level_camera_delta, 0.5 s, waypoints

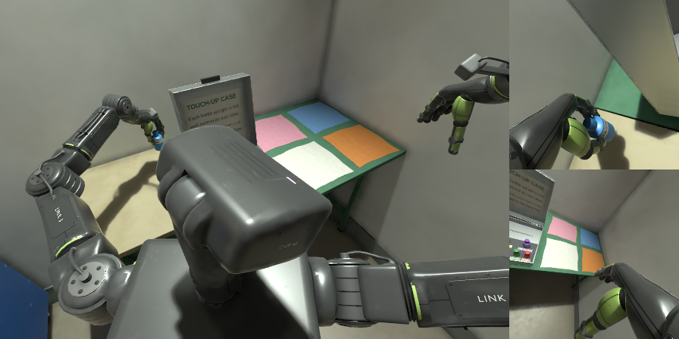R 396 300 442, 0 100 0, 1 0 100, 96, tips 15 -12 123, 21 106 124, 4 106 125, -13 107 122, -28 104 102. L -392 557 788, 0 100 0, -21 0 -98, 33, tips 15 -21 124, 24 -70 126, 6 -68 125, -11 -43 56, -22 -42 51. Base. Camera 1497, 0 68 73, 100 1 0

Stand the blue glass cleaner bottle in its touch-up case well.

R500500499500500500500 L572491321500503500485t502482496i499510498m500507498r500500500l500500500 B500500500
